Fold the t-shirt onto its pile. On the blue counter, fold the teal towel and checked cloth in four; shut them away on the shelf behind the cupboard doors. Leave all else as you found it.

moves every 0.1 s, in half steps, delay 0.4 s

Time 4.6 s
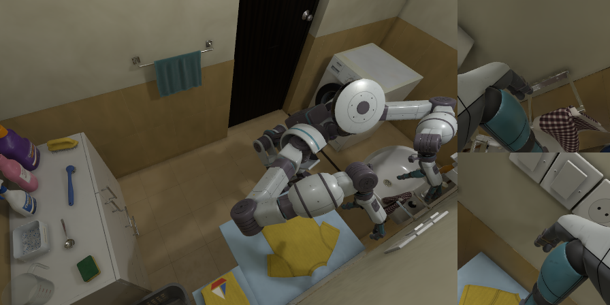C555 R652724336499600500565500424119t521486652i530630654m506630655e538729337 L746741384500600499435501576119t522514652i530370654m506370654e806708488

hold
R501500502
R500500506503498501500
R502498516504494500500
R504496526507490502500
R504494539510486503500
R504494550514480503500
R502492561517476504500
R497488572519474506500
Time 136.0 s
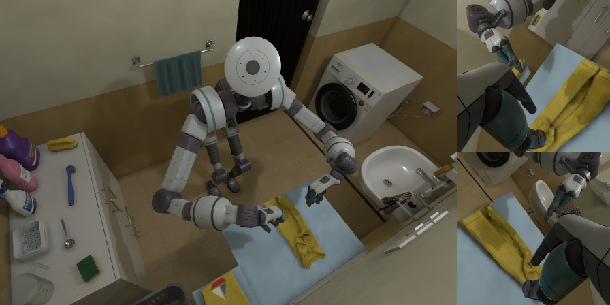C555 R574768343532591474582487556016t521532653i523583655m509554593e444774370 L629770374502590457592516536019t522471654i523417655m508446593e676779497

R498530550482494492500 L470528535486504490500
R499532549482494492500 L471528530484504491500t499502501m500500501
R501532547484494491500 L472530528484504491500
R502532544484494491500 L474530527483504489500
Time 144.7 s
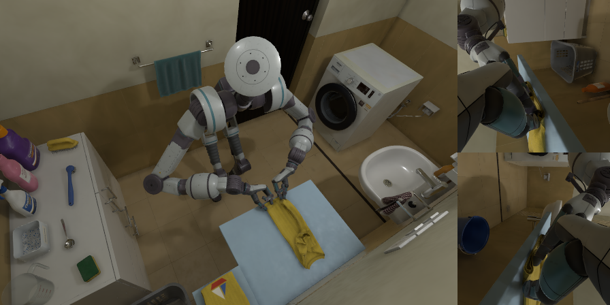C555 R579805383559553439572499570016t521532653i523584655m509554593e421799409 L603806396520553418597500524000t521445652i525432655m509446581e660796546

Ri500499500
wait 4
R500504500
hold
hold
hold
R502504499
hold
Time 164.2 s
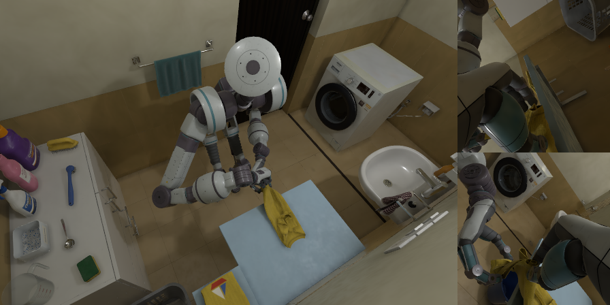C555 R570780401531594488575483563000t522555652i524576655m509556578e440790384 L577811412548506413588500548058t521481653i530403655m506403654e572815583

Lt500495500i500505500m500505500
Li500505500
Lt500496500i500505500m500505500
Lt500496500i500505500m500505500
Li500505500m500505500
Lt500496500i500505500m500505500
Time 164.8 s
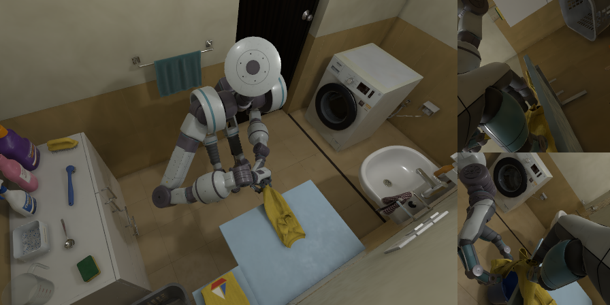C555 R570780401531594488575483563000t522555652i524576655m509556578e440790384 L577811412548506413588500548054t521479653i530405655m506405654e572815583

Lt500496500i500505500m500505500
Lt500496500i500505500m500505500
Lt500496500i500505500m500505500
Lt500496500i500505500m500505500
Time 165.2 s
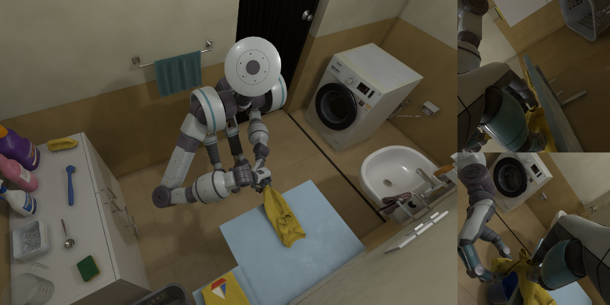C555 R570780401531594488575483563000t522555652i524576655m509556578e440790384 L577811412548506413588500548044t521475653i530411655m506411654e572815583

Lt500496500i500505500m500505500
Lt500495500i500505500m500505500
Lt500495500i500505500m500505500
Lt500495500i500505500m500505500
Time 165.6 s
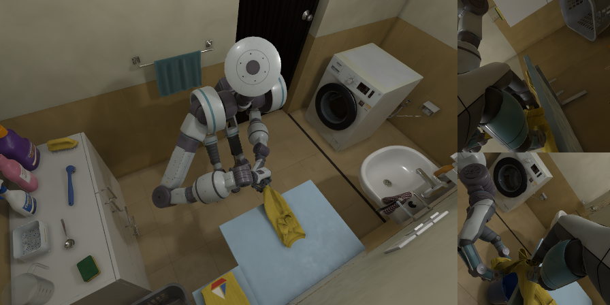C555 R570780401531594488575483563000t522555652i524576655m509556578e440790384 L577811412548506413588500548033t522471653i530417655m506417654e572815583

Lt500495500i500505500m500505500
Lt500495500i500506500m500505500
Lt499495500i500506500m500505500
Lt499495500i500506500m500505500
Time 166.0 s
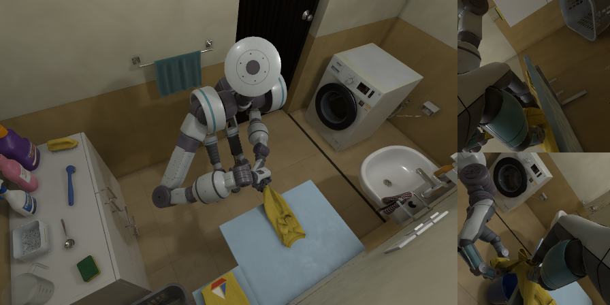C555 R570780401531594488575483563000t522555652i524576655m509556578e440790384 L577811412548506413588500548022t522465653i530423655m506423655e572815583

Lt500495500i500506500m500505500
Lt500494500i500506500m500505500
Lt500494500i500507500m500505500
Lt500494500i500507499m500506500
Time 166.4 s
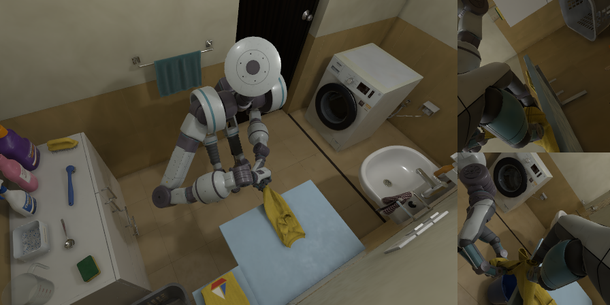C555 R570780401531594488575483563000t522555652i524576655m509556578e440790384 L577811412548506413588500548010t521460653i530429655m506429655e572815583

Lt500492499m500506499
Lt501490497i500508497m500503498
Lt502479493i499514495m500506496
Lt503470489i498520492m501510495
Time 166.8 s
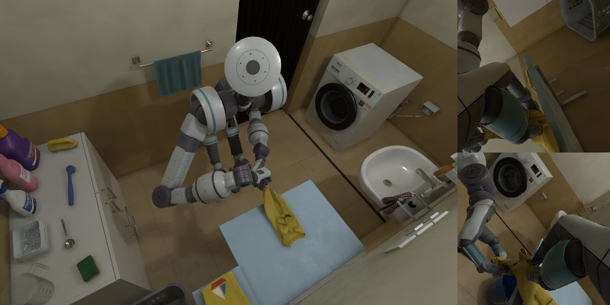C555 R570780401531594488575483563000t522555652i524576655m509556578e440790384 L577811412548506413588500548002t521457654i530434656m506434655e572815583

Lt503467487i498522490m501511494
Lm501510495
hold
hold
Li497521491
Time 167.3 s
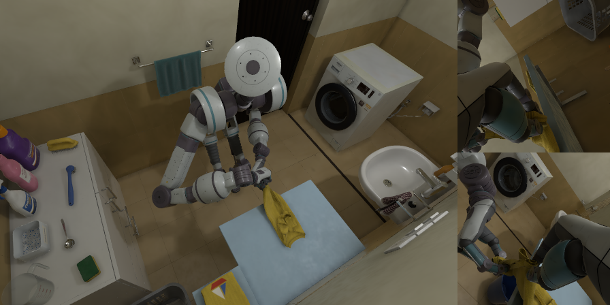C555 R570780401531594488575483563000t522555652i524576655m509556578e440790384 L577811412548506413588500548000t520456654i528436655m506436655e572815583

hold
hold
hold
hold
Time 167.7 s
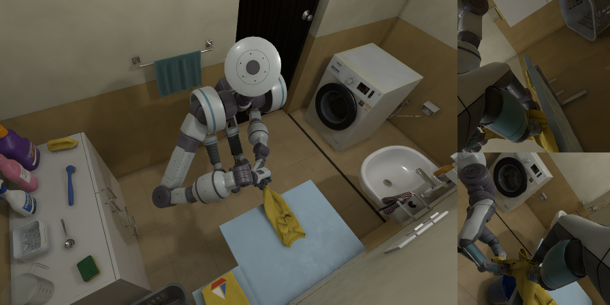C555 R570780401531594488575483563000t522555652i524576655m509556578e440790384 L577811412548506413588500548000t520455654i531437655m506436655e572815583

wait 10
L504496500506512500500e541504495
R500500500501500502500 L510492503513526501500
L516488503518532502500e621506480
R504502499503500501500 L518488502519530504500e624502472
